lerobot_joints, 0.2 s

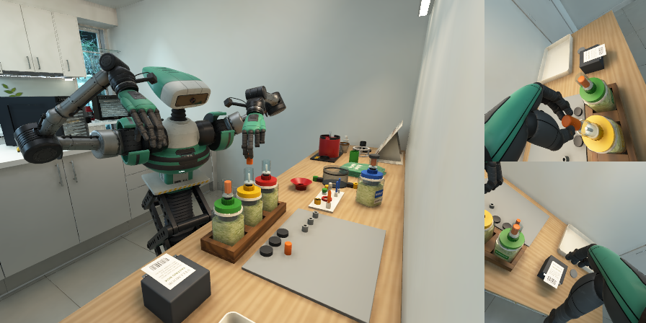R joints 116 70 -57 118 -84 98 -146, 423 -240 366, 0 -1 -100, 96 27 0, 96, tips 15 -12 123, 21 106 124, 4 106 125, -13 107 122, -28 104 102. L joints 141 50 -104 112 109 -60 16, 479 71 288, 2 0 -100, -69 72 -1, 15, tips 14 -33 124, 24 -62 125, 6 -63 125, -10 -42 57, -22 -42 51. Torso joints 191. Base. Camera 1115 -442 491, -77 58 -27, 61 79 -1
{"right_j1.pos": 115.8, "right_j2.pos": 70.0, "right_j3.pos": -56.9, "right_j4.pos": 117.9, "right_j5.pos": -84.1, "right_j6.pos": 98.4, "right_j7.pos": -145.9, "right_grip.pos": 100, "right_thumb_x.pos": 15.0, "right_thumb_y.pos": -12.1, "right_thumb_z.pos": 123.1, "right_index_x.pos": 21.1, "right_index_y.pos": 105.7, "right_index_z.pos": 124.2, "right_middle_x.pos": 4.0, "right_middle_y.pos": 106.3, "right_middle_z.pos": 125.3, "right_ring_x.pos": -12.5, "right_ring_y.pos": 106.7, "right_ring_z.pos": 121.6, "right_little_x.pos": -28.1, "right_little_y.pos": 104.4, "right_little_z.pos": 102.2, "left_j1.pos": 140.6, "left_j2.pos": 49.8, "left_j3.pos": -104.3, "left_j4.pos": 111.8, "left_j5.pos": 108.5, "left_j6.pos": -60.1, "left_j7.pos": 16.2, "left_grip.pos": 16, "left_thumb_x.pos": 14.5, "left_thumb_y.pos": -32.7, "left_thumb_z.pos": 123.7, "left_index_x.pos": 23.6, "left_index_y.pos": -62.4, "left_index_z.pos": 124.9, "left_middle_x.pos": 5.7, "left_middle_y.pos": -62.9, "left_middle_z.pos": 124.9, "left_ring_x.pos": -10.4, "left_ring_y.pos": -42.3, "left_ring_z.pos": 56.6, "left_little_x.pos": -21.9, "left_little_y.pos": -41.9, "left_little_z.pos": 51.4, "t1.pos": 190.9, "forward.pos": 0.0, "left.pos": 0.0, "turn_left.pos": 0.0}

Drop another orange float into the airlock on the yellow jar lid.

{"right_j1.pos": 115.8, "right_j2.pos": 70.0, "right_j3.pos": -56.9, "right_j4.pos": 117.9, "right_j5.pos": -84.1, "right_j6.pos": 98.4, "right_j7.pos": -145.9, "right_grip.pos": 100, "right_thumb_x.pos": 14.9, "right_thumb_y.pos": -12.0, "right_thumb_z.pos": 123.1, "right_index_x.pos": 21.1, "right_index_y.pos": 105.6, "right_index_z.pos": 124.3, "right_middle_x.pos": 3.9, "right_middle_y.pos": 106.3, "right_middle_z.pos": 125.3, "right_ring_x.pos": -12.6, "right_ring_y.pos": 106.7, "right_ring_z.pos": 121.6, "right_little_x.pos": -28.2, "right_little_y.pos": 104.3, "right_little_z.pos": 102.2, "left_j1.pos": 140.4, "left_j2.pos": 50.0, "left_j3.pos": -104.0, "left_j4.pos": 112.5, "left_j5.pos": 108.9, "left_j6.pos": -60.4, "left_j7.pos": 16.3, "left_grip.pos": 0, "left_thumb_x.pos": 14.5, "left_thumb_y.pos": -36.7, "left_thumb_z.pos": 122.7, "left_index_x.pos": 23.1, "left_index_y.pos": -60.0, "left_index_z.pos": 124.6, "left_middle_x.pos": 6.5, "left_middle_y.pos": -60.4, "left_middle_z.pos": 124.2, "left_ring_x.pos": -10.4, "left_ring_y.pos": -43.3, "left_ring_z.pos": 56.1, "left_little_x.pos": -21.5, "left_little_y.pos": -41.9, "left_little_z.pos": 51.3, "t1.pos": 190.9, "forward.pos": 0.0, "left.pos": 0.2, "turn_left.pos": 0.0}
